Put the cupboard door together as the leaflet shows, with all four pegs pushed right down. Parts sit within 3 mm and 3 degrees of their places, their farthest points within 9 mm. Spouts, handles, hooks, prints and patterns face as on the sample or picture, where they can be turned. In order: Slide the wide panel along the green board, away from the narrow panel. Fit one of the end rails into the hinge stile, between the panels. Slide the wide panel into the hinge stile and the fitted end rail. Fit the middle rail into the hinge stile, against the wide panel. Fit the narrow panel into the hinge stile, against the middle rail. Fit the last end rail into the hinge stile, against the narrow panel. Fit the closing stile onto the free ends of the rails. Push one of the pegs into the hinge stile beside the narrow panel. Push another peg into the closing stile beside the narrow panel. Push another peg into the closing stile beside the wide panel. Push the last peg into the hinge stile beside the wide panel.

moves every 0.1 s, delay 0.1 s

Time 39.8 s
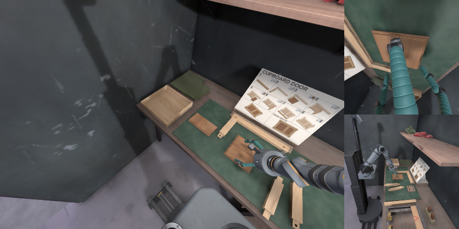C553 R605677310501586551498551414120e597563243

Re504496508
R502501499503499500506e505499503
R504501495509495500500
R506500491512493500507
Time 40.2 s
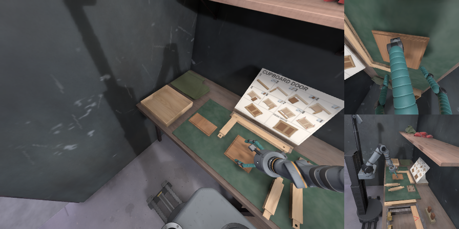C553 R606677309499583556501556417126e599562243

R504499492510495500500
R502500497506497500500
R500501500
hold
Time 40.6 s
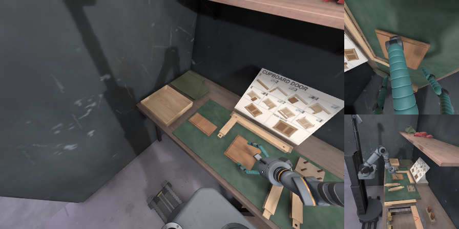C553 R607677307496576564506565424128e602565241

R500500499500500500500
hold
hold
R500503500
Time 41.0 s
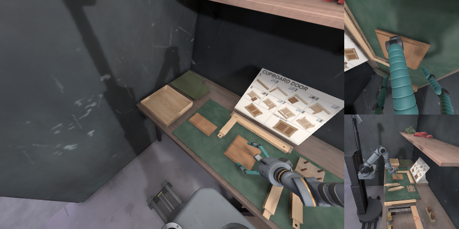C553 R607677307496576564506565424128e602565241

R500507499
R501512498
R501514498501500500500
R500515499
